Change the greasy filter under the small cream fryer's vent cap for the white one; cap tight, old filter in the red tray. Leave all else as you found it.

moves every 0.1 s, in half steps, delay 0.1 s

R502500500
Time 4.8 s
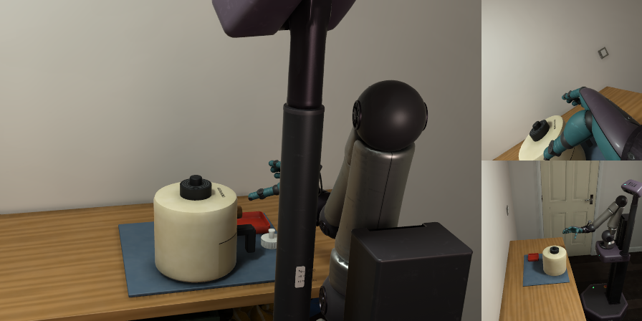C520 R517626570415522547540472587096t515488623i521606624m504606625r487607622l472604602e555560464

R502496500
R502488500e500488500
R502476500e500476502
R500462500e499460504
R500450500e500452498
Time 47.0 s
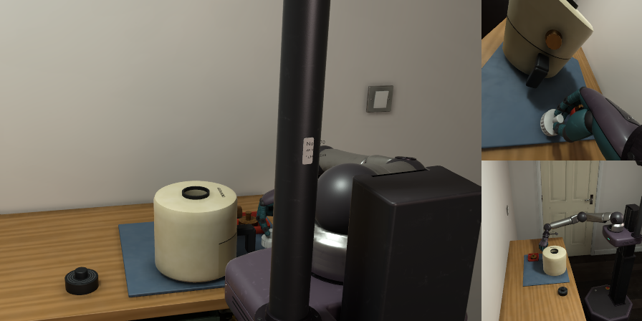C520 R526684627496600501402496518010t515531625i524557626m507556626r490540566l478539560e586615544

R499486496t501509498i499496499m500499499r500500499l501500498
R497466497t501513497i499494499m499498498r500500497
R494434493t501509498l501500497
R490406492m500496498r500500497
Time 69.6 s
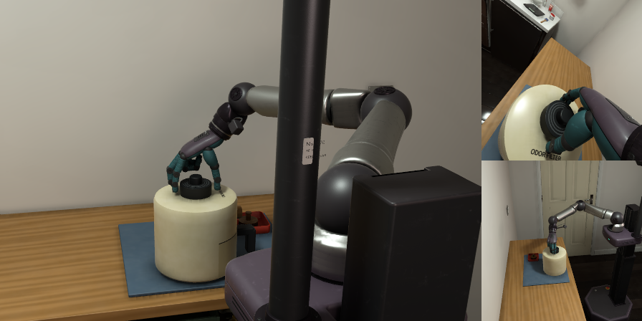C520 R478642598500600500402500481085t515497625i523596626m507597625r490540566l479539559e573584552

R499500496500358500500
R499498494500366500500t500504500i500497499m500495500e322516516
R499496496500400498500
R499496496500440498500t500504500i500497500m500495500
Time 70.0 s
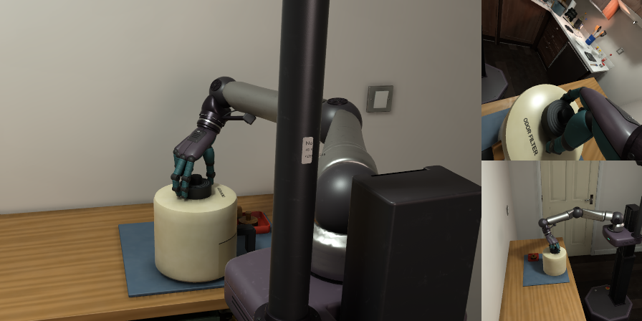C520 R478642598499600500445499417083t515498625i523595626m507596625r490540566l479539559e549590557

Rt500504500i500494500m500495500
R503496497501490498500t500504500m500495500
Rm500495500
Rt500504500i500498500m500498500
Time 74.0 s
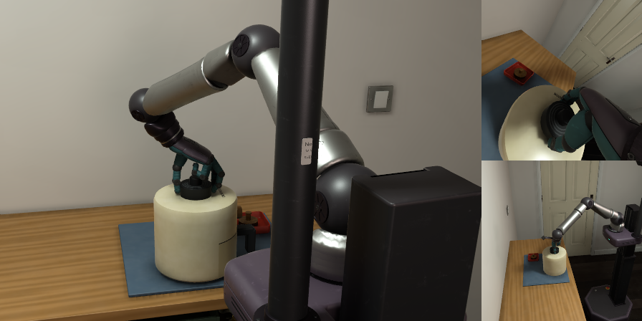C520 R478643598500600501598500519069t514504624i523587625m506587625r490543556l478542551e511551537

R500504498498538500500
R501504498498538500500
R501504498498538500500
R501504498498538500500
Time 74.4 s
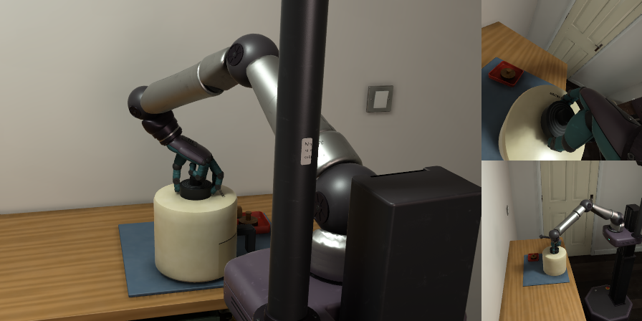C520 R478643598500600501600500498069t514504624i523588625m506588625r490543556l478542551e509556539

R501504498498538500500
R501504498498538500500
R501504498498540500500
R501504496498540500500
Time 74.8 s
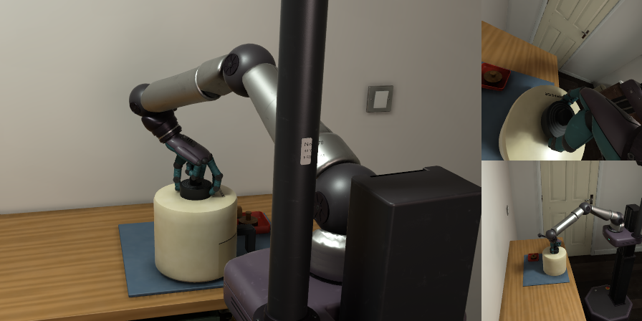C520 R478643598500600501597500477069t513504624i523588625m506588625r490543556l478542551e507561540

R501504496498540500500
R501504496498540500500t509528498
R503498497500496500500t513528498
Rt515528498m498485498
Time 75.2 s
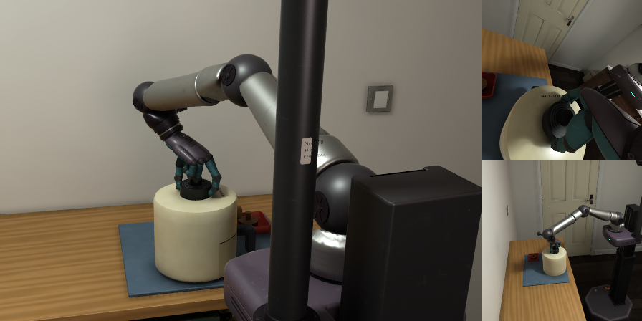C520 R478643598501600501591500458068t508505624i524587626m508589625r490543556l478542551e506566542

hold
hold
hold
Rt507521499i498491500m499490499
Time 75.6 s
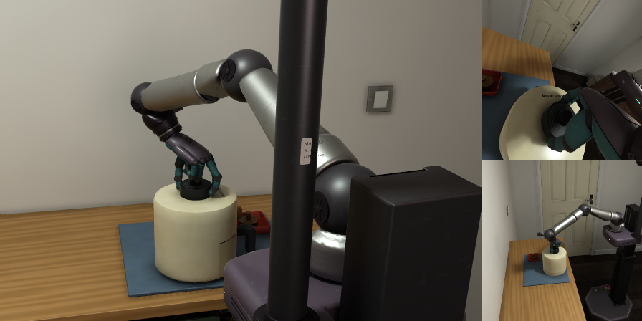C520 R478643598501600501595500467068t514504624i523587626m507588625r490543556l478542551e506563541

R501496498t503507500i499497500m500496500
Rt500499500i500501500m500501500
R501494498t500497500i500503500m500503500
R503476497t500495500i500505500m500505500
R503456497500500502500t501498500i500503500m500503500r500499502l500499501
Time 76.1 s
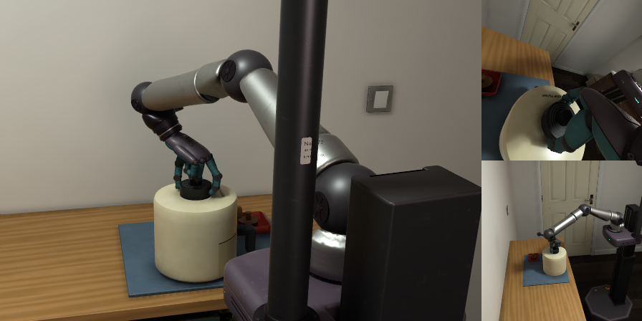C520 R478642598501600501594500466074t513502624i524590626m507591625r490543556l478542551e506563541

R506432492502496501500t501493500i500508500m500508500r500498504l501499504
R511420485506490500500t501495500i500507500r500499503l500499503
R520414464514482499500t501492499i500509499m500509500r500498506l501499505e537400458
R531416443520472499500
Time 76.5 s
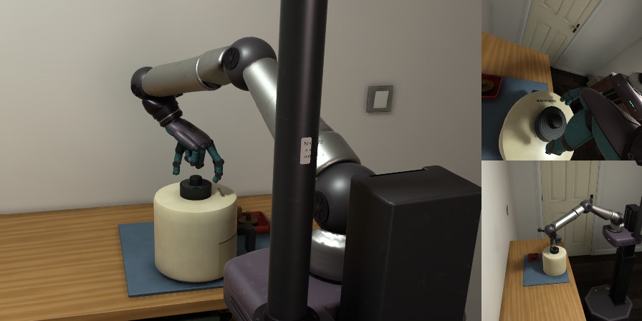C520 R478632597500600503595501469089t514495624i524598626m507599625r490542559l478540554e508557539

R537428427525466500500t500495499i500505499m500505500r500500504l500500503
R542442421527462499500m500503500r500500502l500500502
R541456424527462499500t500498500i500502500r500500502l500500502
R539464426524462498500t501498500i500502500m500502500
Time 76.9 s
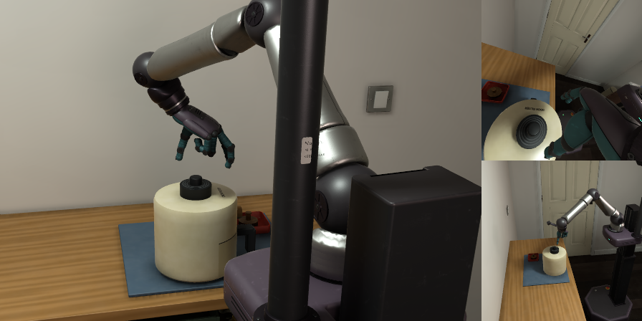C520 R484620586498598517599504488096t515489623i524604624m507605625r490541564l478540558e516536527

R539466426524462498500r500500502
R541466424525462500500l501500501
R545464416525464500500e558432395
R548466414523468500500l501499501e560442394
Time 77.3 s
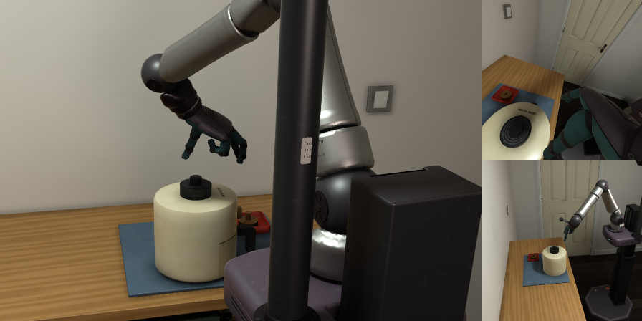C520 R489615575493595531599503511096t516488623i524604625m507606625r490541566l479540559e524521510

R545470423518474499500
R534478440514482499500
R522488464508490498500
hold
